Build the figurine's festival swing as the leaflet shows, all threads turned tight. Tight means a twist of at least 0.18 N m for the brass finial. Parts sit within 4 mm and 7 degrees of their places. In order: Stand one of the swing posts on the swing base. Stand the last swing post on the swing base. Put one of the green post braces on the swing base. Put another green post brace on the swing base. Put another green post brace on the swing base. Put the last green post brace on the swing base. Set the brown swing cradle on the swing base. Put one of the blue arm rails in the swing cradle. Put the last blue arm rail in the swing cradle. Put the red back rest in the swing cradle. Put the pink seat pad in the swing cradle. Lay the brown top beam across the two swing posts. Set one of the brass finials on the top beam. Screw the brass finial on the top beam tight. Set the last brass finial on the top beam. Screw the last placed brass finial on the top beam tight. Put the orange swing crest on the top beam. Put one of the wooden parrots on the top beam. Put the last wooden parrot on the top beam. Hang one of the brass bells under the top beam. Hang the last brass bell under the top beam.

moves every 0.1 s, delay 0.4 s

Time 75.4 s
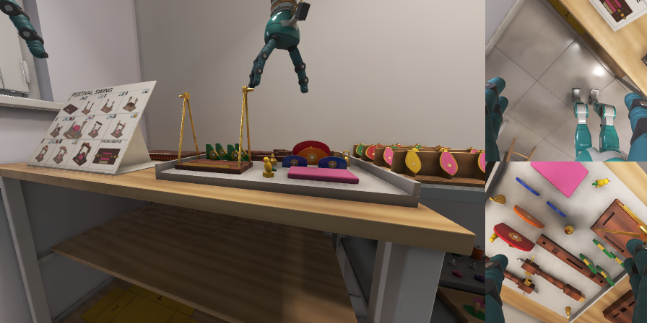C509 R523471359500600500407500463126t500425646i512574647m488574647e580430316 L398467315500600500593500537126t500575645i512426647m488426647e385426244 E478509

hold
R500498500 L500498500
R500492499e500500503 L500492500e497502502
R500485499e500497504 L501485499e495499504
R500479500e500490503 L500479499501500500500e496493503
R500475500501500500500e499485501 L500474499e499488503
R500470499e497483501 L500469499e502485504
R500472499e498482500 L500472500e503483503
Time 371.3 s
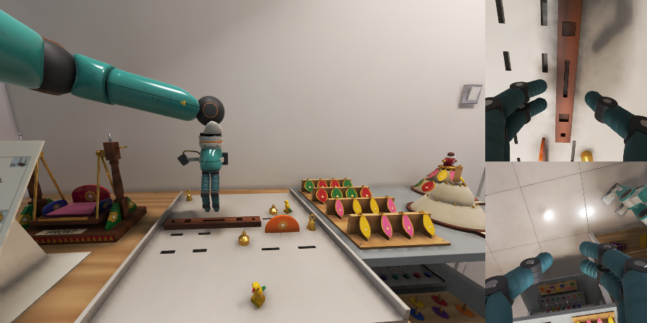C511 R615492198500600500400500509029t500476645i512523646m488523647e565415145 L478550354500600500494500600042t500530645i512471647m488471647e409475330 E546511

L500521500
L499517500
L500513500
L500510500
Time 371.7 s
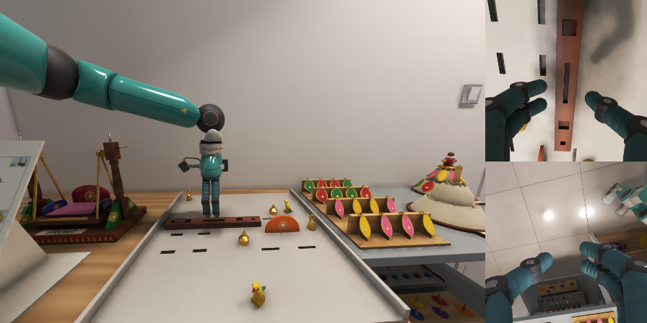C511 R615492198500600500400500509029t500476645i512523646m488523647e565415145 L478556353500600500494500600042t500530645i512471647m488471647e409478330 E546511

hold
L500502500
Lt500496500i500504500m500504500
Lt500488500i500512500m500512500
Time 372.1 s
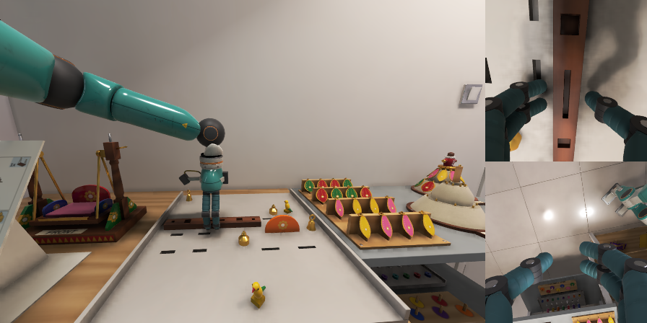C511 R615492198500600500400500509029t500476645i512523646m488523647e565415144 L478564353500600501495499600042t500530645i512471647m488471647e410481331 E546511

Li500512500m500512500
Lt500498500i500502500m500502500
Lt500495497i500504498m500504498
Lt500484493i500512495m500511495
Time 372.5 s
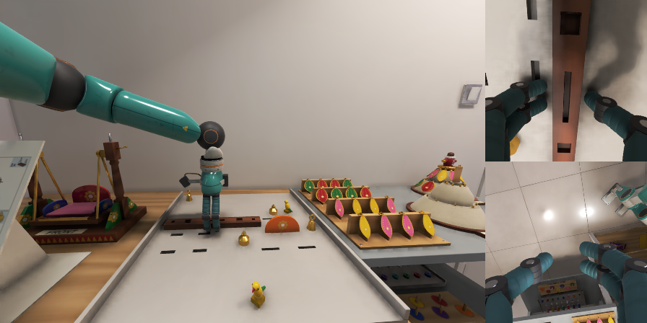C511 R615492198500600500400500509029t500476645i512523646m488523647e565415145 L478565353501600501495499600038t500528645i512472647m488472647e411482331 E546511

Lt500476489i500519493m500519493
hold
Lt500476489i500520493m500519493
L500500500t500477490
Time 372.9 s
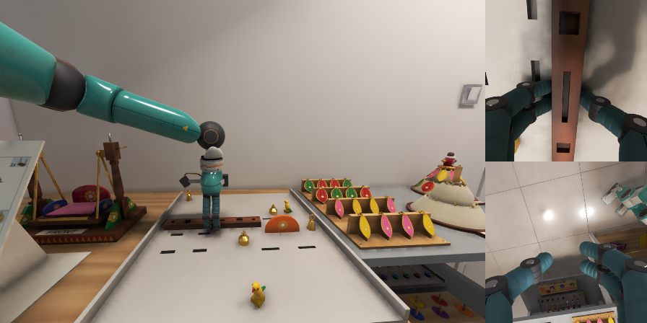C511 R615492198500600500400500509029t500476645i512523646m488523647e565415145 L478565353500600500495500600027t500522645i512478646m488478646e411482331 E546511

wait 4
L500492500
L500484500
L499480500
L495479499
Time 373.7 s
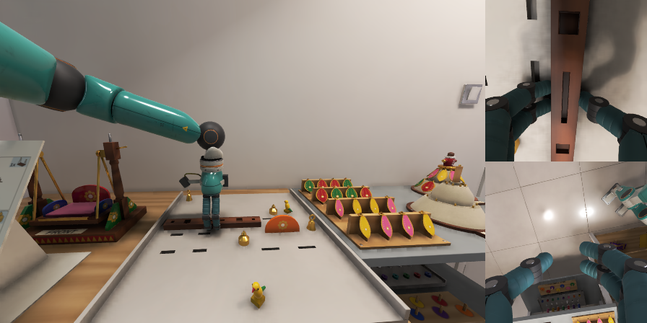C511 R615492198500600500400500509029t500476645i512523646m488523647e565415145 L478565353500600501495499600024t500520644i512479646m488479646e411482331 E546511

L486474498
L476468496
L468463494
L464459494
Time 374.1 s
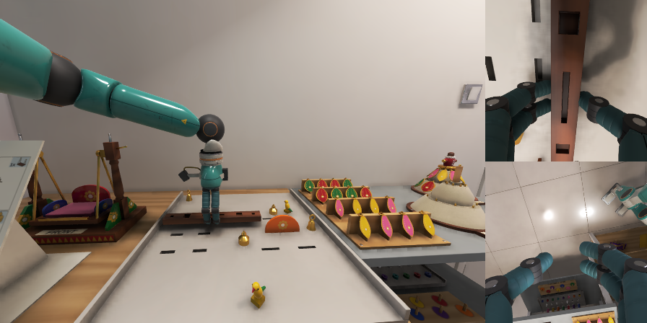C511 R615492198500600500400500509029t500476645i512523646m488523647e565415144 L478560353500600501495499600024t500520644i512479646m488479646e410479330 E546511

L463457494
L463456494
L463457493499500501500
L463457493
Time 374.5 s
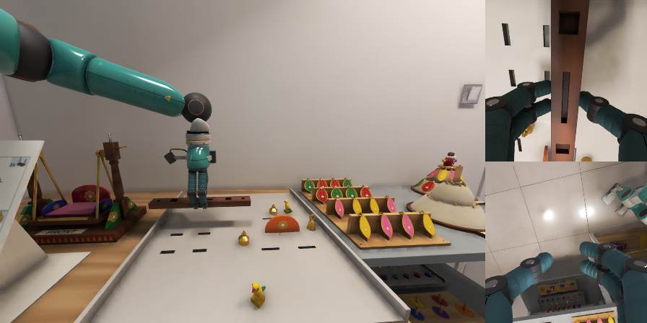C511 R615492198500600500400500509029t500476645i512523646m488523647e565415144 L469547352501600501495499600024t500520644i512479646m488479646e401467325 E546511

L463457494e484467461
L463457494
L463457494
L463457494
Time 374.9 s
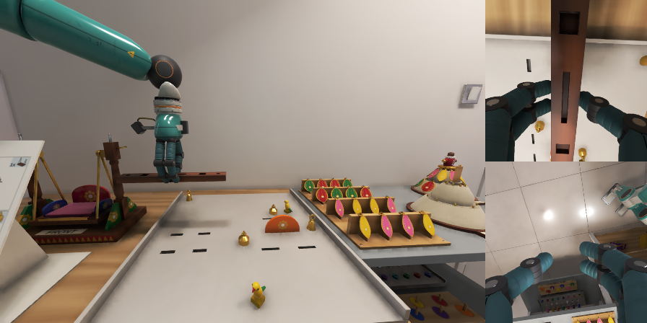C511 R615492198500600500400500509029t500476645i512523646m488523647e565415144 L453528349500600501495499600024t500520644i512479646m488479646e391448311 E546511

L461458495
L459461497
L455469503e489502478
L450479509e487511487
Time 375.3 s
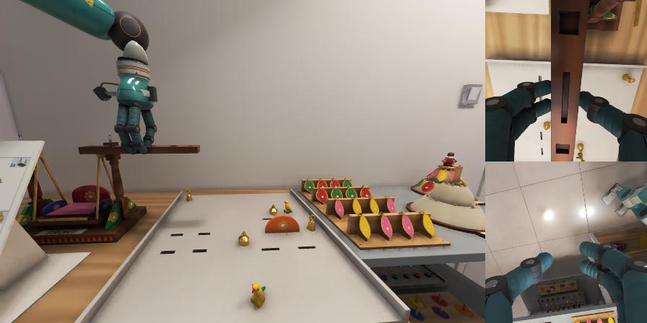C511 R615492198500600500400500509029t500476645i512523646m488523647e565415145 L437510346500600501495499600024t500520644i512479646m488479646e385435294 E546511

L448491516e491510495
L447500520
L448505522
L448507523
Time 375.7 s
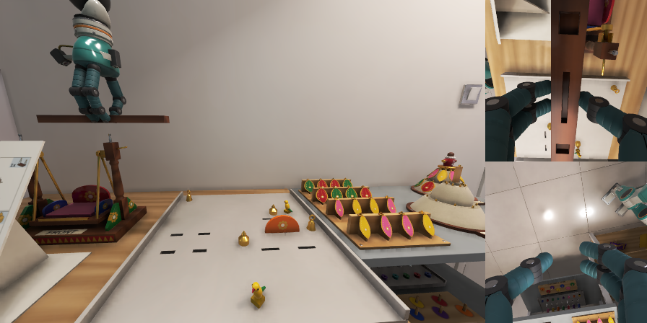C511 R615492198500600500400500509029t500476645i512523646m488523647e565415145 L419493345500600501495499600024t500520644i512479646m488479646e381431281 E546511

L448507524500501501500
L448507524
L451507522
L455506520
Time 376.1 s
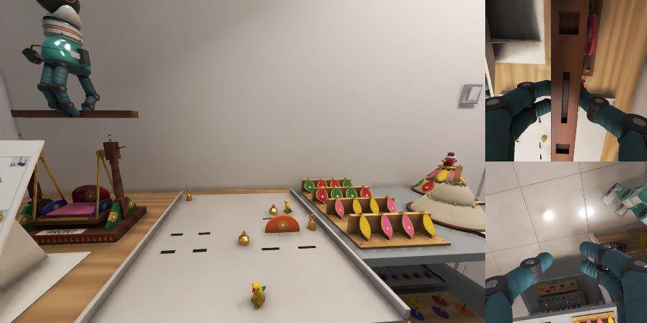C511 R615492198500600500400500509029t500476645i512523646m488523647e565415144 L397492353500600500495500600024t500520644i512479646m488479646e379434280 E546511

L466504516
L478503511
L490502506
L497501502
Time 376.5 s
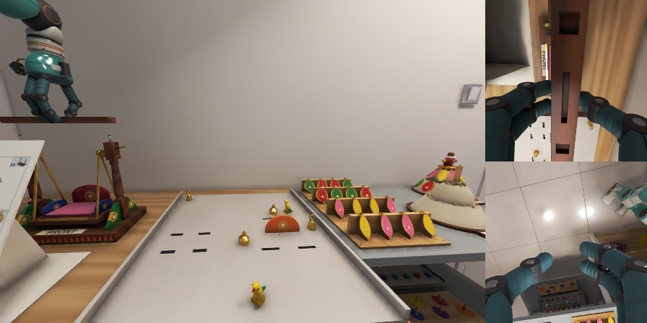C511 R615492198500600500400500509029t500476645i512523646m488523647e565415144 L375495363500600500496500600024t500520644i512479646m488479646e380438288 E546511

hold
hold
L509500496
L518501491
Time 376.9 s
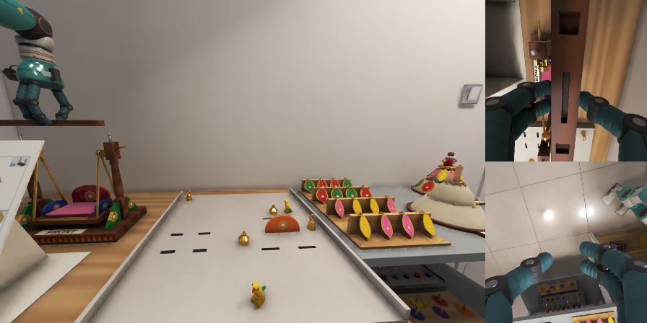C511 R615492198500600500400500509029t500476645i512523646m488523647e565415144 L364497368500600500496500600024t500520644i512479646m488479646e381442295 E546511

L526501486500499500500
L531502483
L531502483499499500500
L526503486
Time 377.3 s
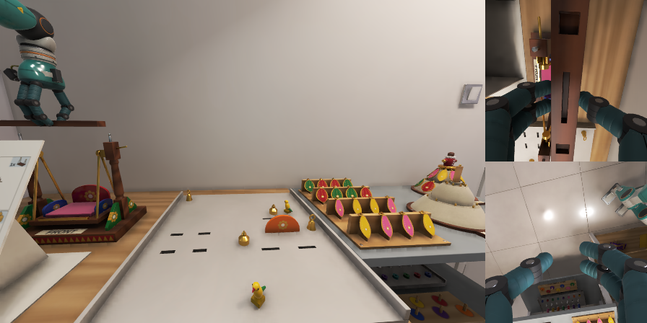C511 R615492198500600500400500509029t500476645i512523646m488523647e565415144 L366497367499600500496500600024t500520644i512479646m488479646e381441294 E546511

L517505491
L508507496
L502505499
hold
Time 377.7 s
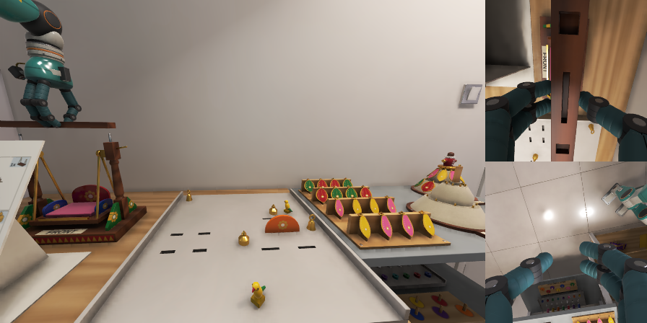C511 R615492198500600500400500509029t500476645i512523646m488523647e565415145 L378498360499600499495501600024t500520644i512479646m488479646e380436286 E546511

hold
hold
L500501500
L500503500e497503500
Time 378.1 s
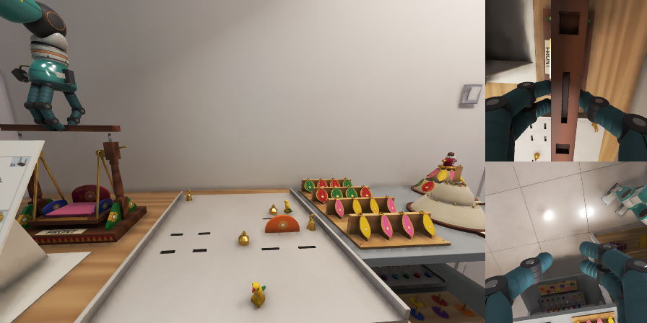C511 R615492198500600500400500509029t500476645i512523646m488523647e565415145 L382500358499600499495501600024t500520644i512479646m488479646e380435284 E546511

L500504500e497504500
L500505500
L500505500
L500504500
L500504501
L500503502
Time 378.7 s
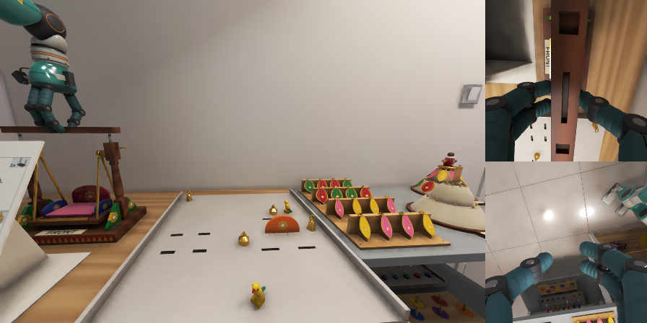C511 R615492198500600500400500508029t500476645i512523646m488523647e565415144 L382501358499600499495501600024t500520644i512479646m488479646e379436284 E546511

L500502501
L501501499
L501500498
L500500498
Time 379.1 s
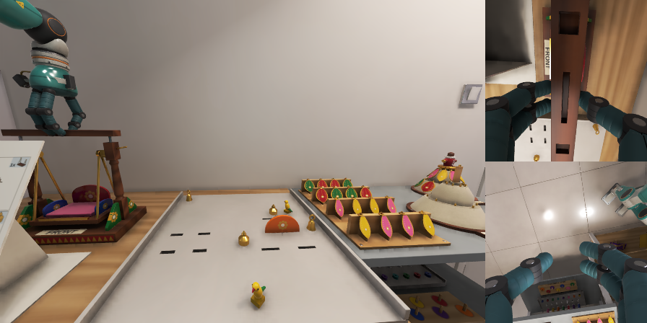C511 R615492198500600500400500509029t500476645i512523646m488523647e565415145 L382503358499600499495501600024t500520644i512479646m488479646e379437284 E546511

L499501498
L498501500
L499502501
L500503501
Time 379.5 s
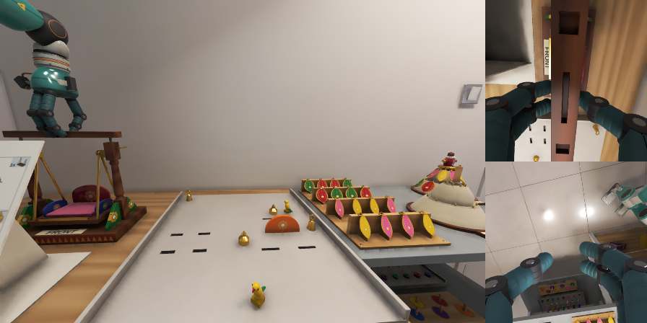C511 R615492198500600500400500509029t500476645i512523646m488523647e565415144 L382504358499600499495501600024t500520644i512479646m488479646e379437284 E546511

L501504500
L501505500
L500506500
L500506500
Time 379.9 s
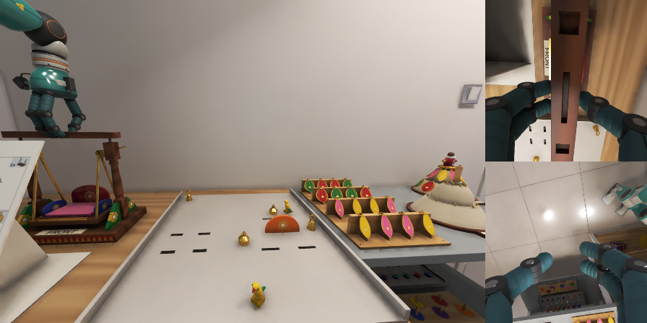C511 R615492198500600500400500509029t500476645i512523646m488523647e565415144 L381504358499600499495501600024t500520644i512479646m488479646e379437284 E546511

L500504500
hold
hold
L500502500t500488496i500511497m500510497
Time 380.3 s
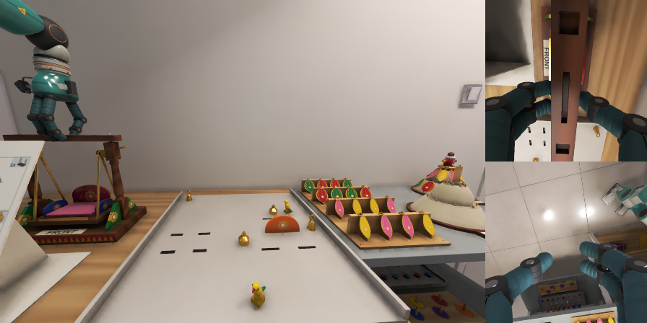C511 R615492198500600500400500509029t500476645i512523646m488523647e565415145 L382507358499600499495501600024t500520644i512479646m488479646e379437285 E546511

Lt500499500i500501500m500501500
Lt500501500i500499500m500499500
Lt500502500i500497500m500497500
Lt500503500i500496500m500496500
Lt500506500i500495500m500494500
Lt500506500m500496500
